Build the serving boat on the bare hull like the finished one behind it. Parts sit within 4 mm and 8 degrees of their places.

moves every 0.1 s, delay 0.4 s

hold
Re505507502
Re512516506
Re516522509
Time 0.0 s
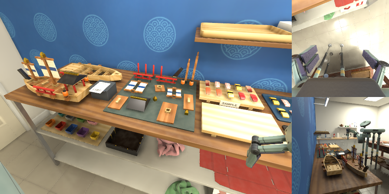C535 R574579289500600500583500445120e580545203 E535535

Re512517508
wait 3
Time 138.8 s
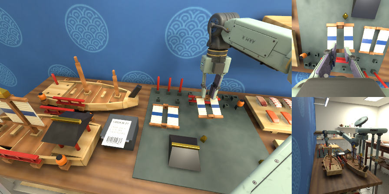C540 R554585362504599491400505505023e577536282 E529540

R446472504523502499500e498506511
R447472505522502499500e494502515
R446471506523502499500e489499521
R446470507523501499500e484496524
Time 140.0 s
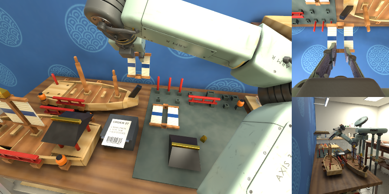C540 R483548368511562578401499515023e561536303 E529540

R482512508e485508513
R492513504
R497512501
R499507500
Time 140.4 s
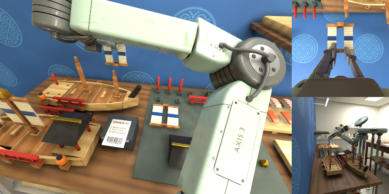C540 R464544374512550586401499514023e544536315 E529540

R500503500
hold
R500500500
hold
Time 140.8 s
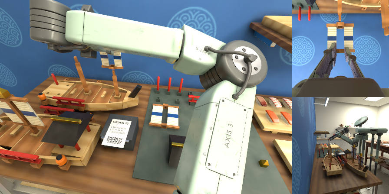C540 R461548375511550586401499514023e542538317 E529540

hold
R501501500
R501503500500501499500
R501504500
R500505500
R500509500
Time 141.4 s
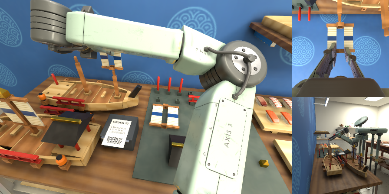C540 R461549375511550586401499514023e542538317 E529540

R500513500
R500515500
R500515500
R500512500
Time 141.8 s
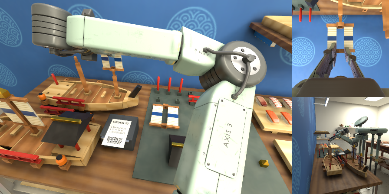C540 R461552375512550586401500515023e542539317 E529540

R500508500
R500504500
hold
hold
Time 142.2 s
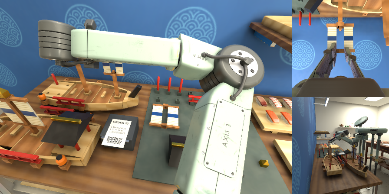C540 R461558375512550586401500515023e543541318 E529540

R500503500
R500508500
R500512500
R500514500
R500517500
